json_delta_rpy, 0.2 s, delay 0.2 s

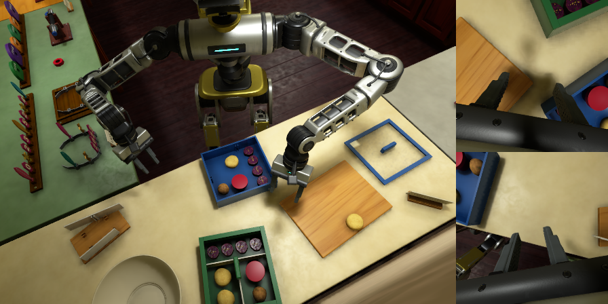R 388 -276 158, 22 26 -94, 77 -64 0, 36. L 490 154 109, 33 -17 -93, -48 -88 0, 70. Base. Camera 854 44 940, -54 -7 -84, 1 100 -9

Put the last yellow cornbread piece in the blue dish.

{"left": {"position": {"x": 14.5, "y": 43.3, "z": 0.1}, "rotation": {"roll": -0.2, "pitch": -0.4, "yaw": 4.8}}}
